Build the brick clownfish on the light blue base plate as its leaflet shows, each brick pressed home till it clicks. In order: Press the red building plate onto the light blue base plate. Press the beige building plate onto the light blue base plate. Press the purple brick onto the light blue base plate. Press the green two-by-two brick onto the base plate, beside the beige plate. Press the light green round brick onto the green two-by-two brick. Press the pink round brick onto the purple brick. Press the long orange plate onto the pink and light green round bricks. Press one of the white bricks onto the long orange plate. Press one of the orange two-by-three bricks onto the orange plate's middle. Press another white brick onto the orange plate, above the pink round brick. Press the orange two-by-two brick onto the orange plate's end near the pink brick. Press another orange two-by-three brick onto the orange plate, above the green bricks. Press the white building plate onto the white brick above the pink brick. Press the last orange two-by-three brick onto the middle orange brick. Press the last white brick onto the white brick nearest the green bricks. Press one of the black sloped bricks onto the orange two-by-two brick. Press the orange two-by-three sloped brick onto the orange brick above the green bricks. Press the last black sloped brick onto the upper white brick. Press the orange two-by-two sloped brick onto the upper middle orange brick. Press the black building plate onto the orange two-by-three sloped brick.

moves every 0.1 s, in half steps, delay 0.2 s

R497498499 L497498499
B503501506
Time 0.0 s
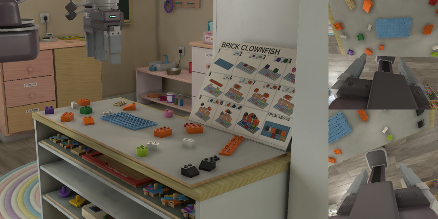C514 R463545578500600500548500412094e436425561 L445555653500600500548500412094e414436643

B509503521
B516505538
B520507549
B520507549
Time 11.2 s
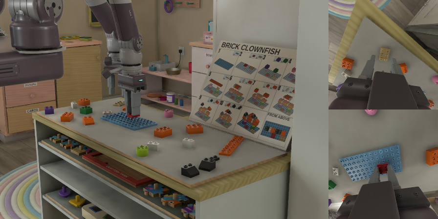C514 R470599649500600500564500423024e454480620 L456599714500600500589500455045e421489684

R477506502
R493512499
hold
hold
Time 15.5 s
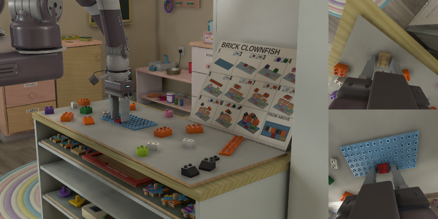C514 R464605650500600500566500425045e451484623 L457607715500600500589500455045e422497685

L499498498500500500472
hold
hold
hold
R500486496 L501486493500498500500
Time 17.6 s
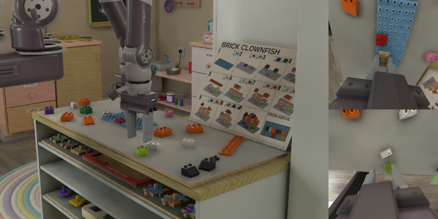C514 R484599575500600501579501439045e477472573 L474598638499600501578500563024e438481637

L500520496
L497514499500500500500
hold
hold
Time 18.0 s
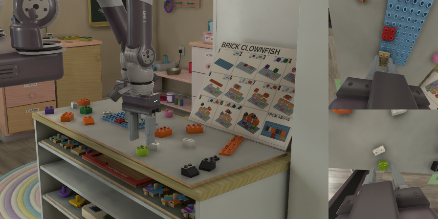C514 R485599573500600500580500440045e476472571 L474602636500600500575500566024e439485635

L498498501
hold
hold
R496500502
L497498504
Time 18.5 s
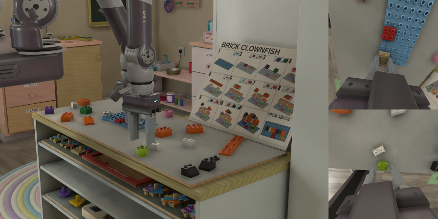C514 R485599573500600500580500439045e476472571 L474602636500600500575500566024e439485635

R496498502
hold
hold
hold
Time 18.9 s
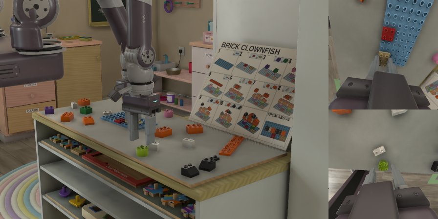C514 R485599573500600500580500439045e475472571 L474602636500600500575500566024e439485636

L499504498
L499508498
L497506499
L497504499
L498504501
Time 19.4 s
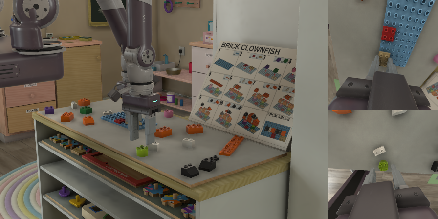C514 R485599573500600500580500439045e475472571 L475603636500600500575500566024e439486635

L501504502
L496502502
L494500501
L495500498
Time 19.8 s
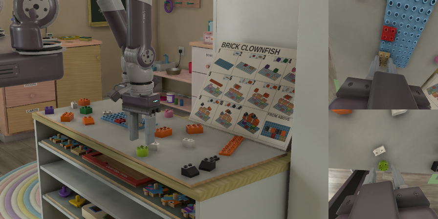C514 R485599573500600500580500439045e475472571 L475604636500600500575500566024e440487636

L497500495
L496502497
L496504502
L497508504
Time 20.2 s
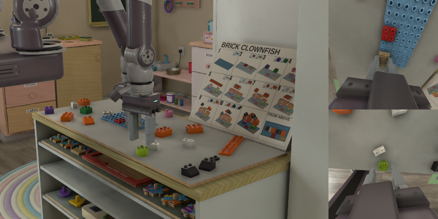C514 R485599573500600500580500439045e476472571 L475604636500600500575500566024e439487635

L497512504
L497516504
L497520504
L497518504
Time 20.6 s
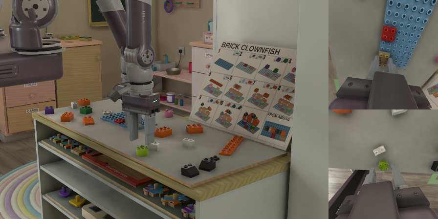C514 R485599573501600500580500439045e476472571 L475605636500600500575500566024e440488635

L497518504
hold
hold
L497508504
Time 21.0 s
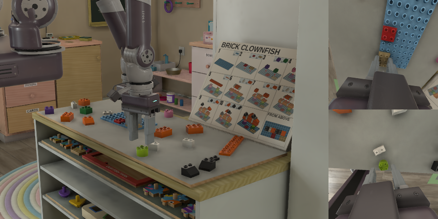C514 R485599573501600500580500439045e476473571 L475605636500600500575500566024e440488636

L497500504500500500522
L497498504
hold
hold
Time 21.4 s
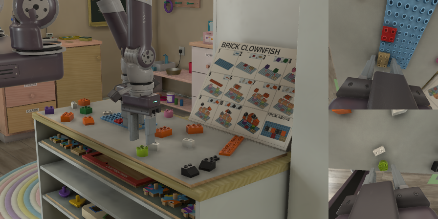C514 R485599573500600500580500439045e476472571 L475605636500600500575500566046e440488636

L495496498
L487488506500502500500
L476478514500504500500
L454470529500508500500
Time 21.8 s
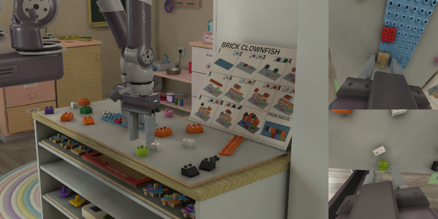C514 R485599573500600500580500439045e475472571 L474604637500600500576500565046e439486636

L433470541500510500500
L412482556500514500500
L398494565500516500500
L393498568501518502500
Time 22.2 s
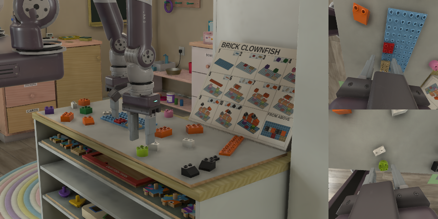C514 R485599573500600500580500439045e476472571 L460599645500600500581500559046e434477642

L391500568501518502500
L389500569501518502500
L389500569500518500500
L389500569500518500500
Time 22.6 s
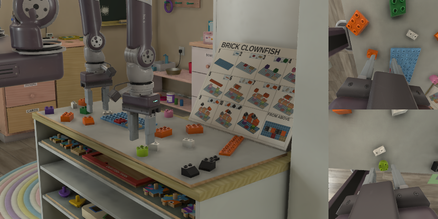C514 R485599573500600500580500439045e476472571 L438599660500600500588500548046e427473656

L391498568501518502500
L392496570501518502500
L395498569501518502500
L405500557501516502500
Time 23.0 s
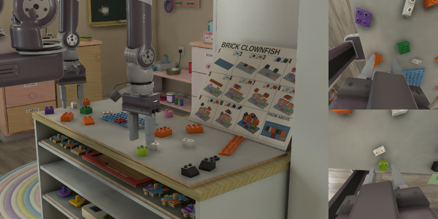C514 R485599573500600500580500439045e476472571 L414599675501600499593500536046e412472674

L422500549503512501500
L445500533503508501500
L467500518501506502500
L485498510
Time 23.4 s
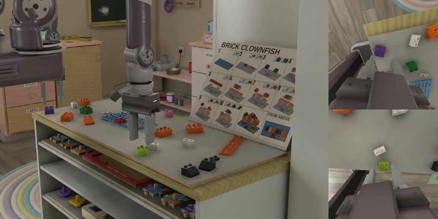C514 R485599573500600500580500439045e476472571 L398599685501600500596499527046e397472686

hold
hold
L499500498
hold
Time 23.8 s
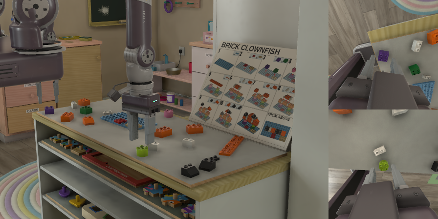C514 R485599573500600500580500439045e476472571 L396599686500600500597500525046e395472687

L497506499
L499512498
L499520498
L499526498
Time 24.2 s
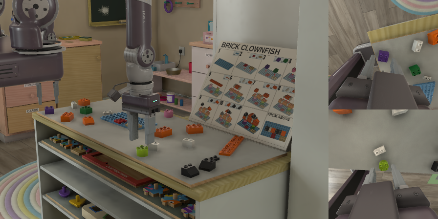C514 R485599573500600500580500439045e476472571 L396600686500600500597500525046e396473687

L497524499
L498520501
L499512498
L499506498
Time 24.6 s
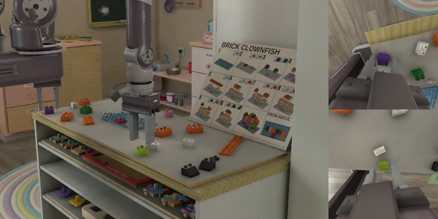C514 R485599573500600500580500439045e476472571 L396606686500600500597500525046e397479689

hold
hold
L500498500502500499460
L500498500502500499460
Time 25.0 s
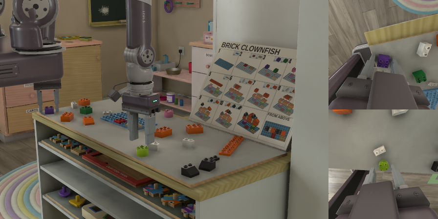C514 R485599573500600500580500439045e476472571 L396607686500600500597500525046e397480689

L499498498500500500460
L497498499500500500490
L497498499500500500490
L499500498500500500490
hold
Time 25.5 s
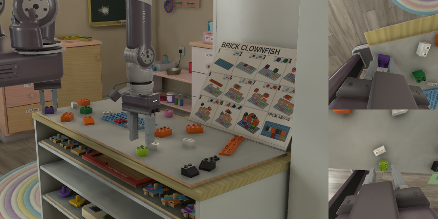C514 R485599573500600500580500439045e476472571 L396606686500600500597500525030e397480689

hold
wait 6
L498500496
hold
hold
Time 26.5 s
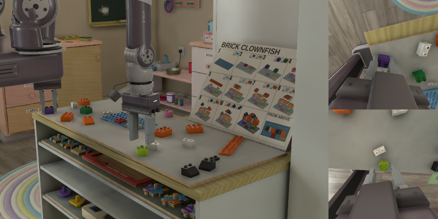C514 R485599573500600500580500439045e476472571 L396607686500600500597500525030e397480689

hold
L511488495500506500500
L528474489500514500500
L553462481500526500500
L577458471498538501500
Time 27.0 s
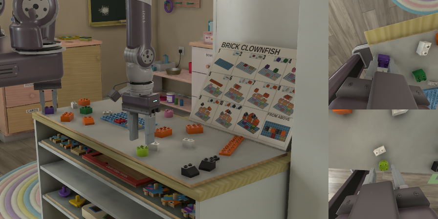C514 R485599573500600500580500439045e476472571 L398605685500600501597500522030e400477687

L601470465497550499500
L616486459499558498500
L622496459499560498500
L623498456502560499500
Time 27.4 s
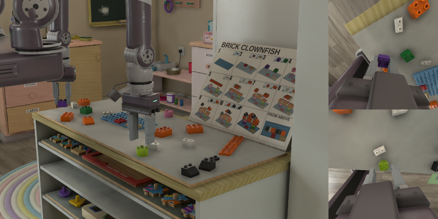C514 R485599573500600500580500439045e475472571 L416598679499600500600501491030e413472673

L622500454500562500500
L621498457499560498500
L608498461498554496500
L591500467499544498500
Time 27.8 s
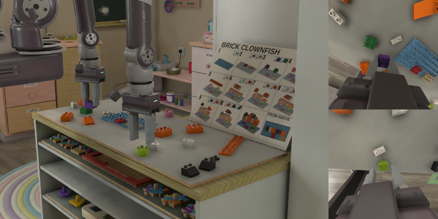C514 R485599573500600500580500439045e475472571 L442598670499600501586501449030e426475660

L562506477499532498500
L536512487499520498500
L516516497
L504518500
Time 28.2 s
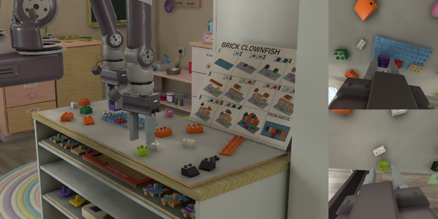C514 R485599573500600500580500439045e475472571 L459599663499600500567501426030e432480654

L498512501
hold
hold
hold
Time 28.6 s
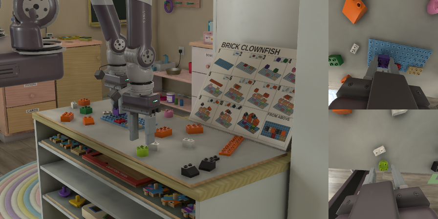C514 R485599573500600500580500439045e476472571 L461602663500600500566500425030e433482655

hold
hold
L496498502
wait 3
L498500501
L499504503
L499504503
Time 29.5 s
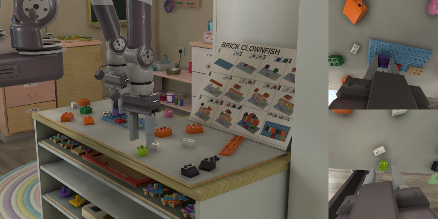C514 R485599573500600500580500439045e476472571 L461602663500600500566500425030e433482655

L498504501
L500504500
L500504500
L496502502
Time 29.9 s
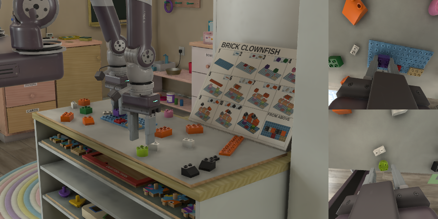C514 R485599573500600500580500439045e476472571 L461604664500600500566500425030e433483655

L494500501
L495500498
L497500495
L498500496
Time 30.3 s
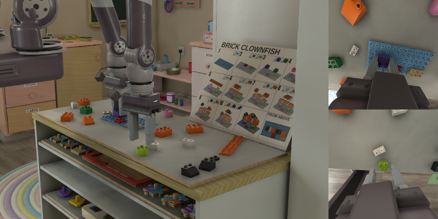C514 R485599573500600500580500439045e476472571 L461604664500600500566500425030e433484655

L498504501
L499510503
L499516503
hold
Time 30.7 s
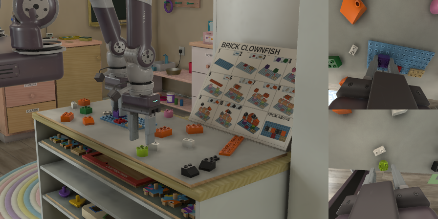C514 R485599573500600500580500439045e476472571 L461604663500600500566500425030e433484655

L499512503
hold
hold
L499504503
L498500501500500500516
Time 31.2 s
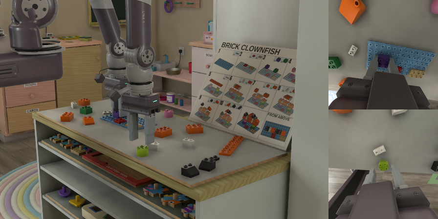C514 R485599573501600500580500439045e476473571 L461605663500600500566500425030e433485655

L498498501
hold
hold
L496496500
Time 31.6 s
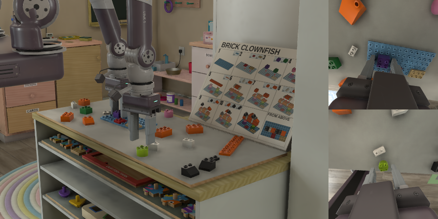C514 R485599573500600500580500439045e476472571 L461605664500600500566500425046e433485655

L498484501
L498474501
L495472503
L486476507500498500500
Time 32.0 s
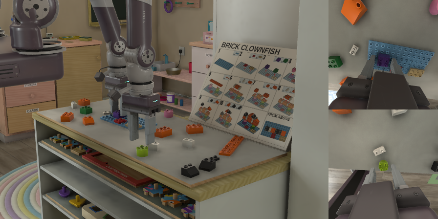C514 R485599573500600500580500439045e476472571 L461602664500600500566500425046e432482655

L466484521500494500500
L444494536500490500500
L418498555500486500500
L399498567500482500500
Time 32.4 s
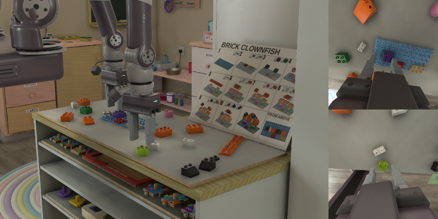C514 R485599573500600500580500439045e476472571 L454599668500600500569500428046e429478658

L398498565500482500500
L408498558500484500500
L434500543501488502500
L459500526501492502500
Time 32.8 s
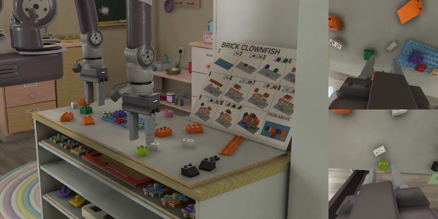C514 R485599573500600500580500439045e476472571 L434599681501600500578499437046e418474671

L481500511
hold
hold
hold
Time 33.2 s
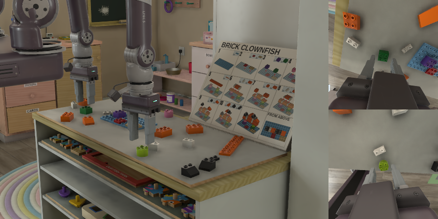C514 R485599573500600500580500439045e476472571 L429599685500600500580500440046e415474675

hold
L498504501
L498512501
L497520499
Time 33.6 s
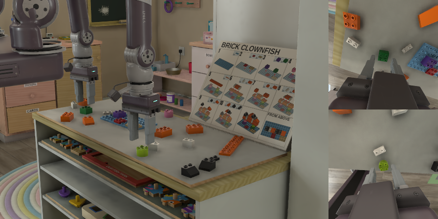C514 R485599573500600500580500439045e476472571 L429600685500600500580500440046e416475675

L499524498
L499524498
L497520499
L497512499
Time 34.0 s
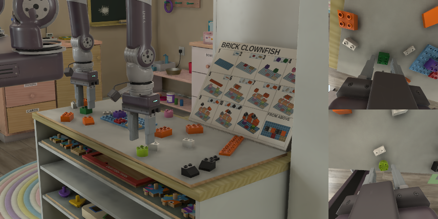C514 R485599573500600500580500439045e476472571 L429605685500600500580500440046e417479676

L497506499
hold
hold
L500498500500500500460
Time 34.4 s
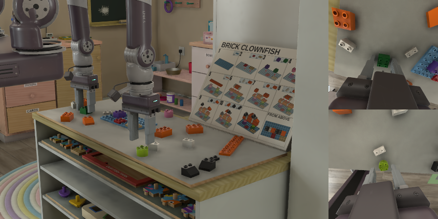C514 R485599573500600500580500439045e476472571 L429607685500600500580500440046e418481676

L500498500500500500460
L497498499500500500469
hold
hold
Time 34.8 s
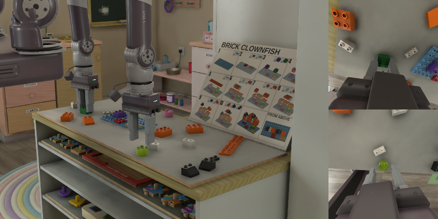C514 R485599573500600500580500439045e476472571 L429607685500600500580500440030e418481676

hold
L507488492
L521476483500502500500
L538460468500506500500
L554450451500508500500
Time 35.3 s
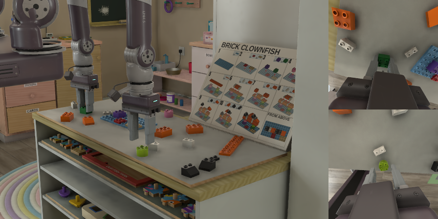C514 R485599573500600500580500439045e476472571 L430605684500600500580500440030e419479674

L573456436500510500500
L589472426500510500500
L595486421497510499500
L594496419497512499500
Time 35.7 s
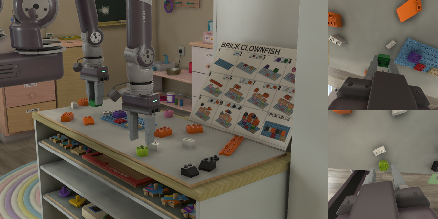C514 R485599573500600500580500439045e475472571 L444596673500600501576501434030e425473661

L595498421499512498500
L589500423499512498500
L577500434497510499500
L562504445497508499500
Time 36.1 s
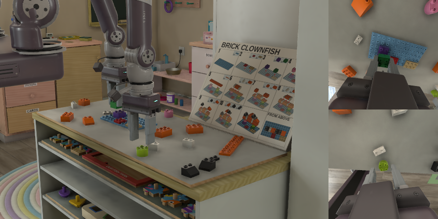C514 R485599573500600500580500439045e475472571 L464595656499600501570501429030e433478647

L542516462498506496500
L523528480
L507528492
L502522499
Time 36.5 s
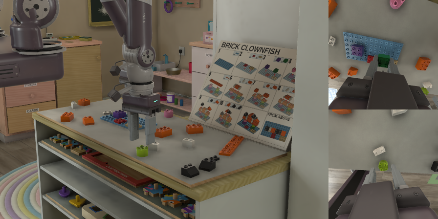C514 R485599573500600500580500439045e475472571 L476598646500600500566501425030e437484641

L498512501500500500500
hold
hold
L497500499
